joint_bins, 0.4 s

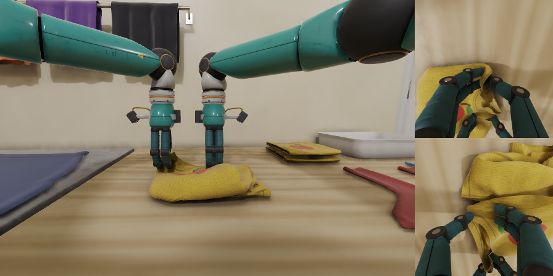R joints 115 26 -73 48 90 -92 -133, 625 -16 815, -6 0 -100, -100 0 6, 35, tips 0 -27 145, 12 26 146, -12 26 146. L joints 112 45 -76 71 -89 87 51, 617 106 816, 0 0 -100, 100 0 0, 0, tips 0 7 143, 12 -7 145, -12 -6 144. Torso joints 364. Base. Head 0 9. Camera 185 0 945, 99 0 -15, 0 -100 0

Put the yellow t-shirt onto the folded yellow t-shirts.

127 126 129 123 129 128 125 72 128 128 128 128 128 128 128 128 128 128 128 128 128 128 128 128 0 128 128 128 128 128 128 128 128 128 128 128 128 128 128 128
